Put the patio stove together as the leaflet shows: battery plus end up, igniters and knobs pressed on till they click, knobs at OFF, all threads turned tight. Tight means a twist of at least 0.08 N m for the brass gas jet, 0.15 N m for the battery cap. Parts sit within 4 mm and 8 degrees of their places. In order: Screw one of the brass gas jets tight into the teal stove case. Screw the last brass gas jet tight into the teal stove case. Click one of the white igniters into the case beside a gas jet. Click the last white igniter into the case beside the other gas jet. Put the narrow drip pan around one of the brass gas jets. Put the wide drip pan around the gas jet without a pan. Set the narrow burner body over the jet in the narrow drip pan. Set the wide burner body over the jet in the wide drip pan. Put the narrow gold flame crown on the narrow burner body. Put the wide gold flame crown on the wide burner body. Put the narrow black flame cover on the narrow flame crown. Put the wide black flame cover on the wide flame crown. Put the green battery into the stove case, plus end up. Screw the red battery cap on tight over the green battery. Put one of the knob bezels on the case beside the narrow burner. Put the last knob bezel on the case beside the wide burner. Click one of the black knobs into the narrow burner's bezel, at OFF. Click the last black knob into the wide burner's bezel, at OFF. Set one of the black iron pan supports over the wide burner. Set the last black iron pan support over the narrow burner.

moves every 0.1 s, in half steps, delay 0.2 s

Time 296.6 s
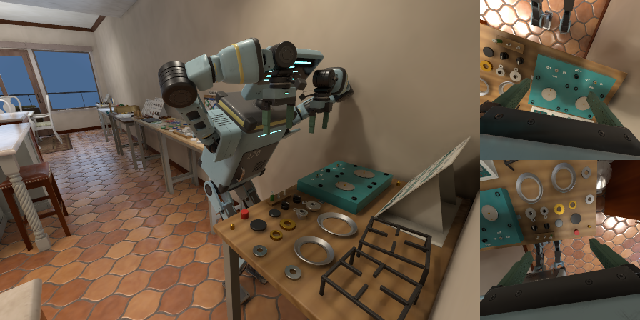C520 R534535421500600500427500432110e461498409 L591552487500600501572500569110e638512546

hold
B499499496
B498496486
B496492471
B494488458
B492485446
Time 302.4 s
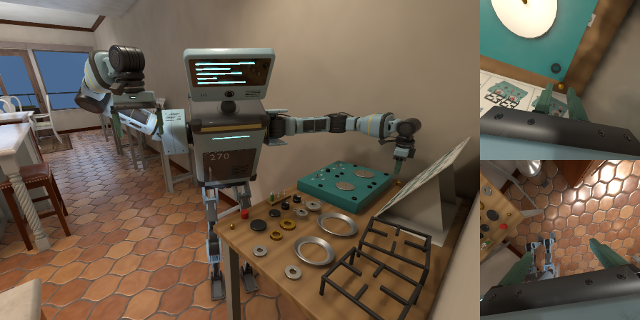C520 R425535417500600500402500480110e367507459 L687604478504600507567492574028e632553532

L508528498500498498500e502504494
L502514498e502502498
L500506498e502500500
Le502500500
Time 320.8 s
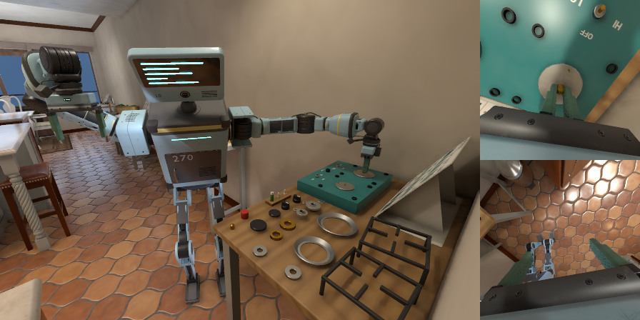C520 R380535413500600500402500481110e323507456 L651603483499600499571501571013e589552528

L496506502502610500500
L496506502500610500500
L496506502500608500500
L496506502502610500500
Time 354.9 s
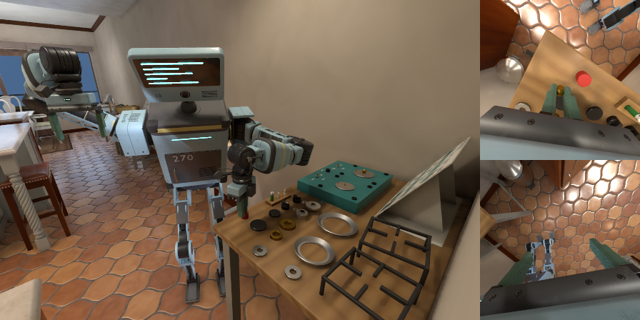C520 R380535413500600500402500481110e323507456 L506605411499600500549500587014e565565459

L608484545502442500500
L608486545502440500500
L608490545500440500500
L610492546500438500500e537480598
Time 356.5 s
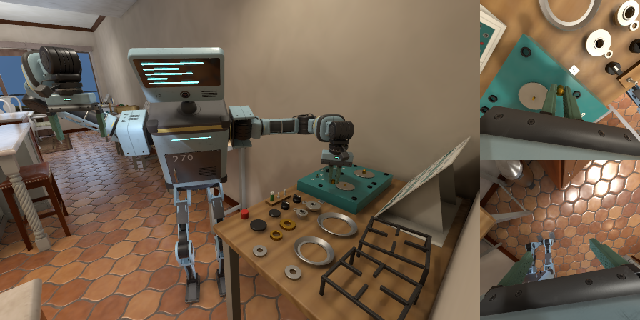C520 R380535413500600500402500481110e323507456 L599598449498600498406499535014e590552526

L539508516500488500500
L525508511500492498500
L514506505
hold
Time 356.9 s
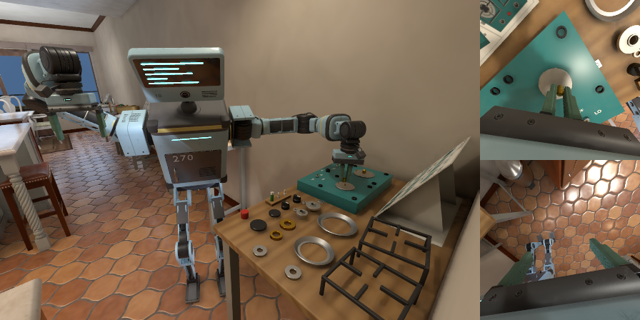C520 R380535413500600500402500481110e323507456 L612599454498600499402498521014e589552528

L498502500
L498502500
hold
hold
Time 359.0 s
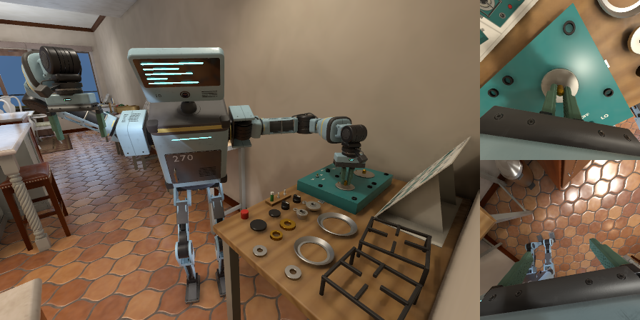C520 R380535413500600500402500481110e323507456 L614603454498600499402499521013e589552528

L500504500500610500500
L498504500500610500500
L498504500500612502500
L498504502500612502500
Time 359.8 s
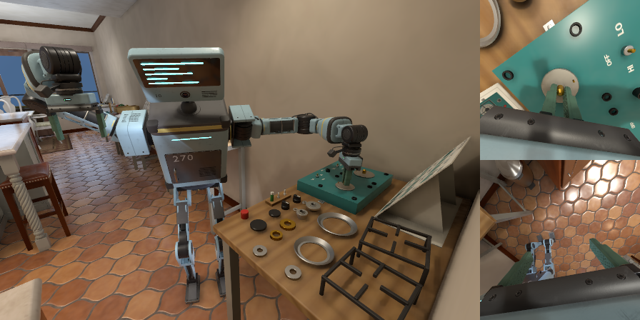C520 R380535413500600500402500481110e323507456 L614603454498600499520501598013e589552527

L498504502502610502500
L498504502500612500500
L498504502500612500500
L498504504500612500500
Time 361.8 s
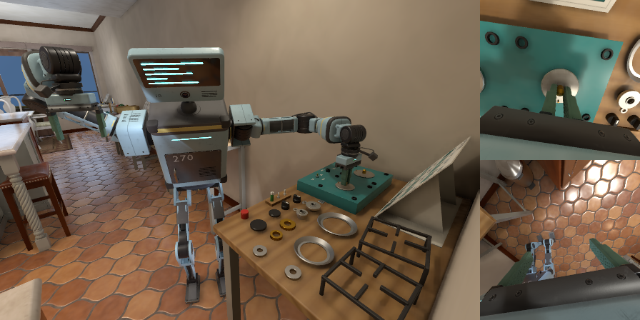C520 R380535413500600500402500481110e323507456 L613603454499600498414498450013e589551529

hold
L500504502500500500513
hold
hold
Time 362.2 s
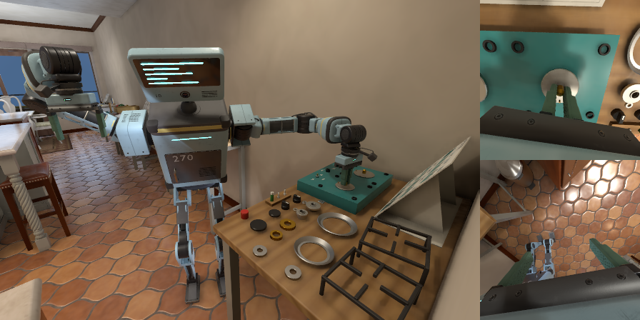C520 R380535413500600500402500481110e323507456 L613603454499600498411499454013e589551528

hold
L500500498500492500500
L500500498502452502500
L500498500502408502500
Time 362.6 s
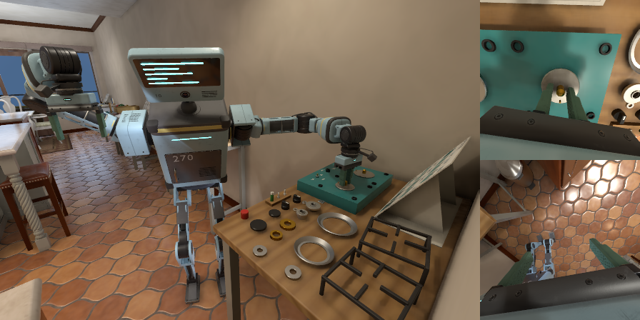C520 R380535413500600500402500481110e323507456 L613604455499600498411499454026e589551529

L500498500500388500500
L500498500500384500500
L500498500500384500500
L500500500502384500500
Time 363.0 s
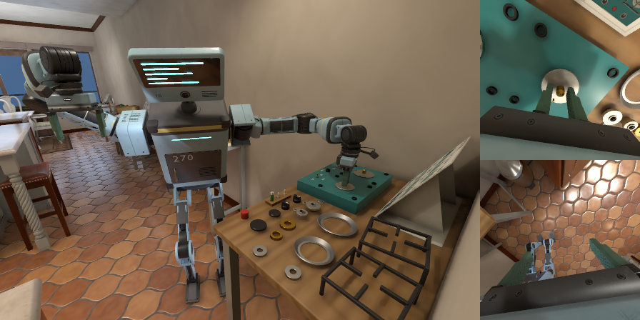C520 R380535413500600500402500481110e323507456 L613604454499600499450499413026e589551528

L500500500502384500500
L500500500500384500500
L500500500500384500500
L500500500500384500500
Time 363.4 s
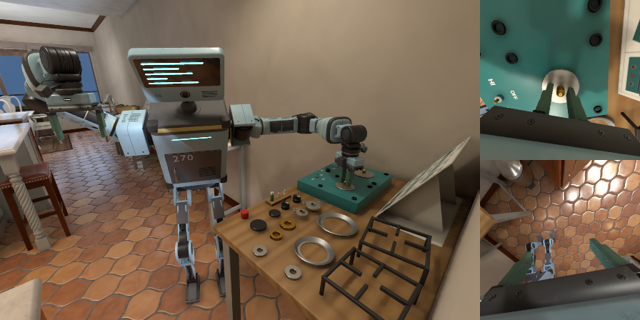C520 R380535413500600500402500481110e323507456 L613603454499600499535500406026e589552528

L500500500500384500500
L500500500500384500500
L500500500500384500500
L500500500500384500500
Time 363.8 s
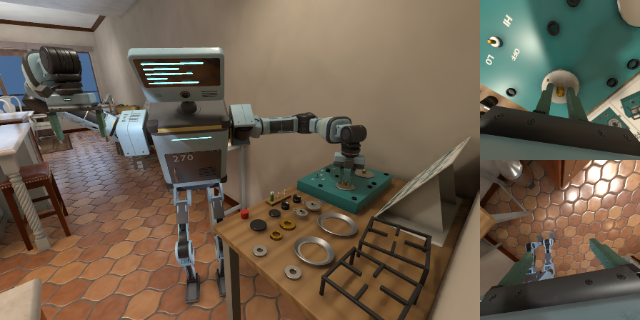C520 R380535413500600500402500481110e323507456 L613603454499600499594501467026e589551528

L500500500500384500500
L500500500500384502500
L500500500500384502500
L500500500500384500500
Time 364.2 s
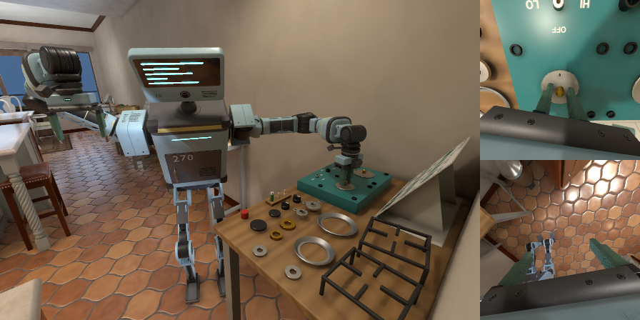C520 R380535413500600500402500481110e323507456 L613603454499600499585501552026e589551528

L500500500500384500500
L500500500500386500500
L500500500500384500500
L500500500500384500500
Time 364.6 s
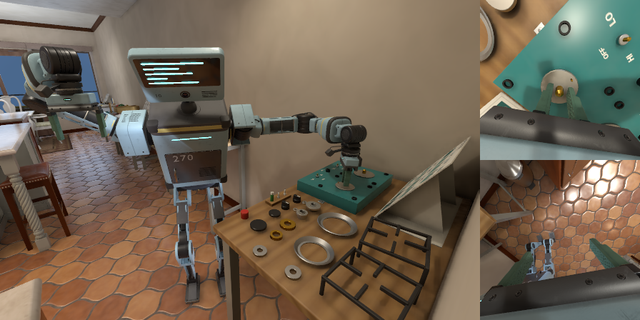C520 R380535413500600500402500481110e323507456 L613603454499600499515501599026e589551528

L500500500500384500500
L500500500500384500500
L500500500500384500500
L500500500500390502500
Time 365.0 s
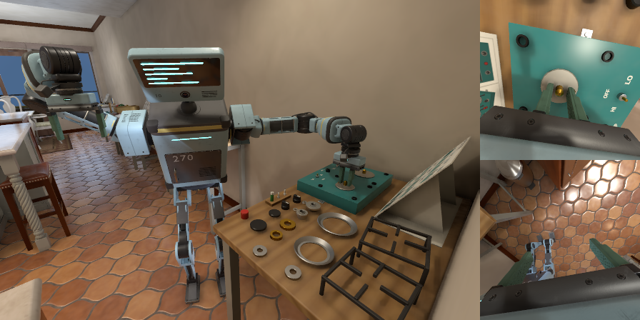C520 R380535413500600500402500481110e323507456 L613603454499600499433500575026e589551528

L500500500500424502500
L500500500500460500473
L500500500500484500500
hold
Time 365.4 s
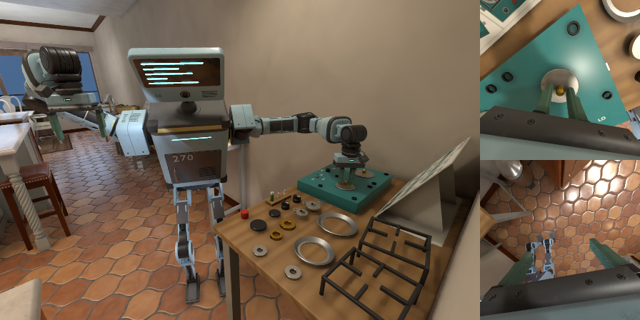C520 R380535413500600500402500481110e323507456 L613603454498600499400498509026e589551528

hold
hold
hold
L500500500500548500500
L500500500500596500500
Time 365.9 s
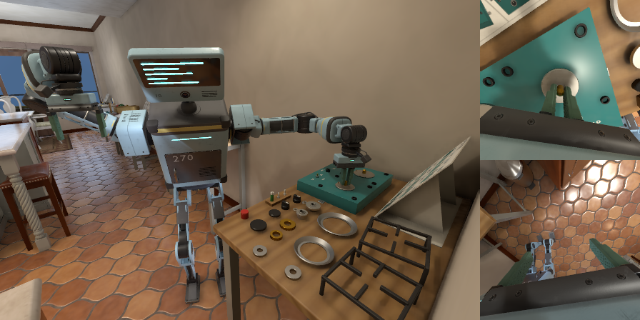C520 R380535413500600500402500481110e323507456 L613603454498600499400498502014e589551528

L500500500500612500500
L498500500500612500500
L498500500500614500500
L498500500498614500500
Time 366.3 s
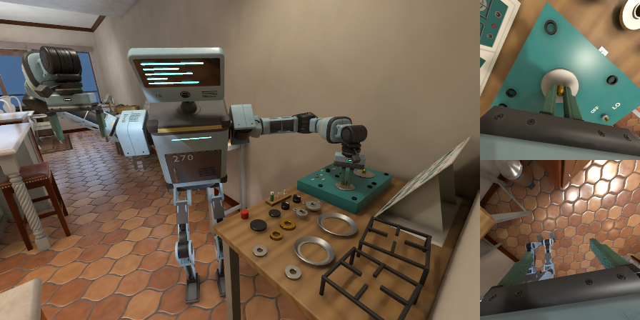C520 R380535413500600500402500481110e323507456 L614603454498600499416499555014e589551528

L496500500498614500500
L496500502500614500500
L496500502500614500500
L496500502500614500500
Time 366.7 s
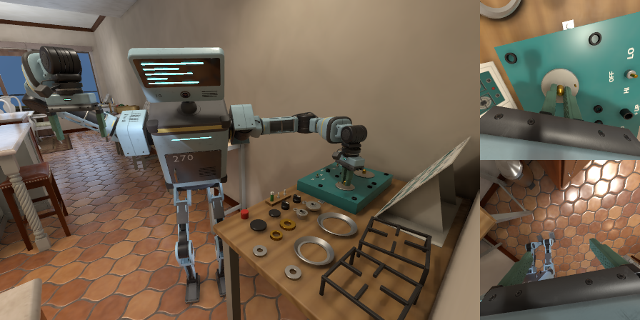C520 R381535413500600500402500481110e323507456 L614603454499600499487501599014e589551528

L496500504500614500500
L496500504502614502500
L496500504502614502500
L498500504502612500500
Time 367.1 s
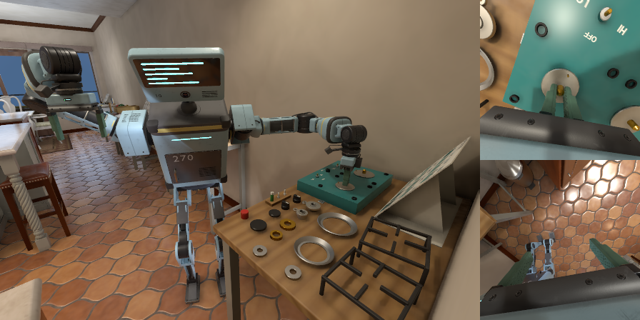C520 R381535413500600500402500481110e323507456 L614603454499600498567502575014e589551528

L498500504500612500500
L498500506500614500500
L500500506500614500500
L500500506502614500500
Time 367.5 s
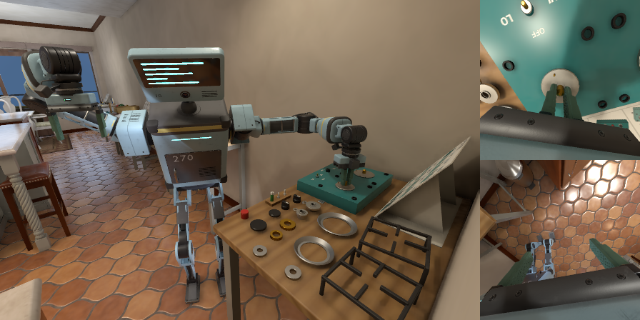C520 R380535413500600500402500481110e323507456 L613604454498600499600502499014e589551528

L500500504502614500500
L500500504502612500500
L502500504500614498500
L502500504500614500500
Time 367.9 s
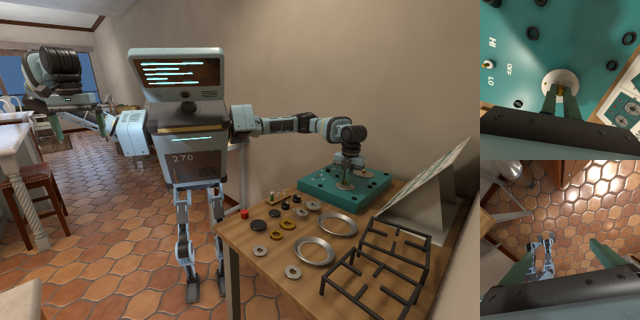C520 R380535413500600500402500481110e323507456 L613604454498600499564501423014e589551528

L502500504500612500500
L502500502500612498500
L502500502500614498500
L502500502498610500500
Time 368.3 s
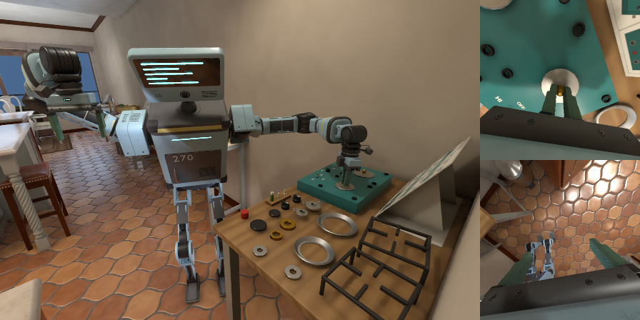C520 R380535413500600500402500481110e323507456 L613604454498600499484499401014e589551528

L502500502500588500500
L502500500500564500500
L502500500500534500500
L502500500500510500500
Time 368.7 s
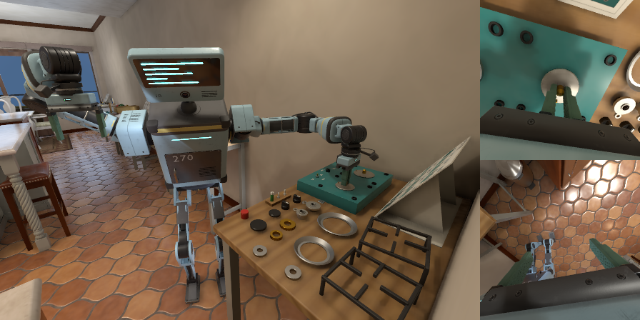C520 R380535413500600500402500481110e323507456 L613604454499600500419499441014e589551528

hold
hold
L500500500500500500512
hold
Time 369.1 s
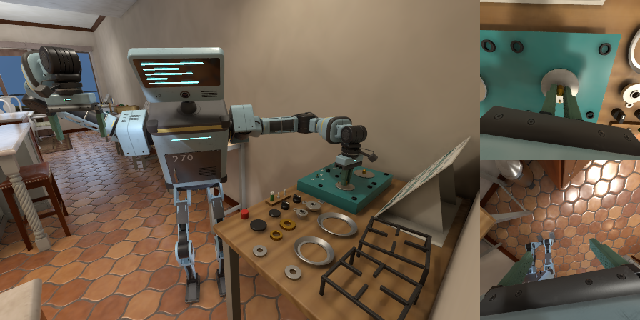C520 R380535413500600500402500481110e323507456 L613604454498600500411498454014e589551528

hold
hold
L500500500500474500500
L500500500500426500500
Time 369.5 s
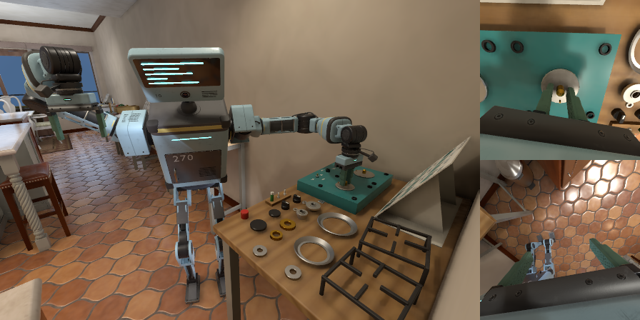C520 R380535413500600500402500481110e323507456 L613604454498600500411498454026e589551528

L500500500500394500500
L500498500500386500500
L500498500500384500500
L500500500500384500500
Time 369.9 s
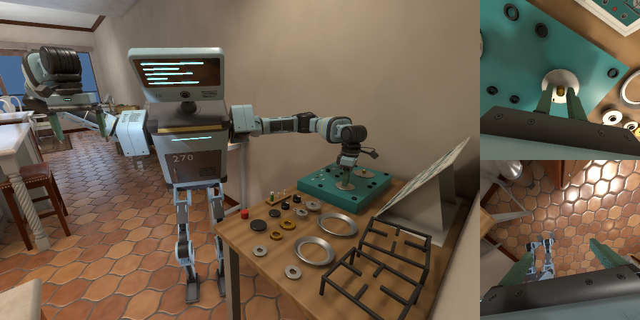C520 R380535413500600500402500481110e323507456 L613604454498600499441499419026e589551528

L500500500500384500500
L500500500502384500500
L500500500502384500500
L500500500500384500500
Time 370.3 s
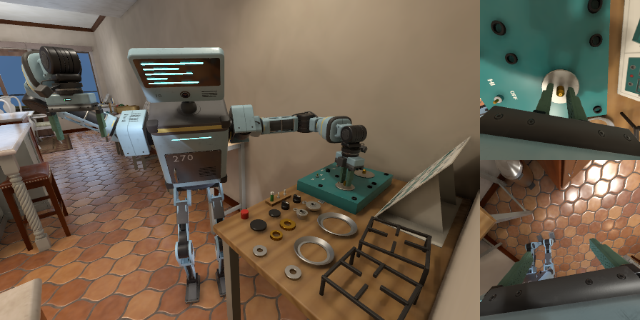C520 R380535413500600500402500481110e323507456 L614603454499600499535499406026e589550528

L500500500500384500500
L500500500500384500500
L500500500500384500500
L500500500500384500500
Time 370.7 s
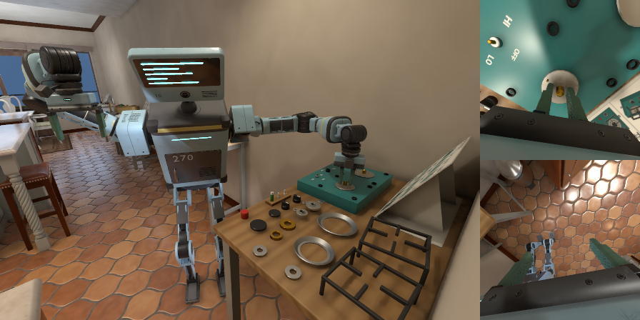C520 R380535413500600500402500481110e323507456 L614603454499600499594501467026e589550528

L500500500500384502500
L500500500500384502500
L500500500502384500500
L500500500502384500500
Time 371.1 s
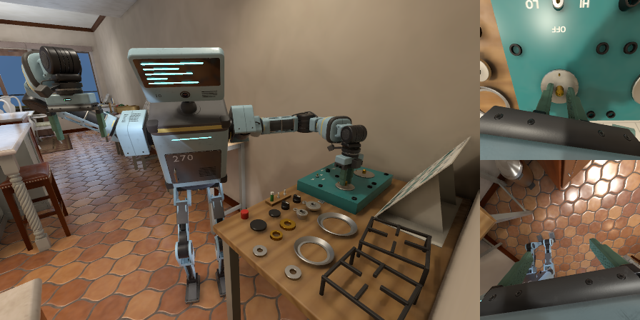C520 R380535413500600500402500481110e323507456 L614603454498600499585502552026e589550528

L500500500500384500500
L500500500500384500500
L498500500500384500500
L500500500500384500500
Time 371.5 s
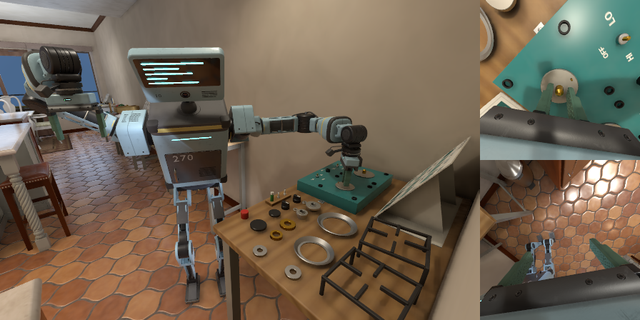C520 R380535413500600500402500481110e323507456 L614603454499600499515501599026e589550528

L500500500500384500500
L500500500500384500500
L500500500500384500500
L500500500500384500500
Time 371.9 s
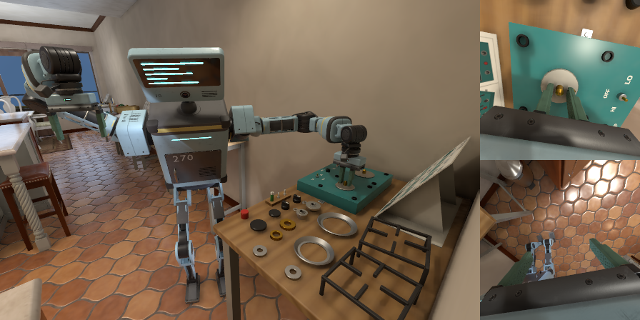C520 R380535413500600500402500481110e323507456 L613603454498600499433500575026e589550528

L500500500500404500500
L500500500500442500500
L500500500500474500474
hold
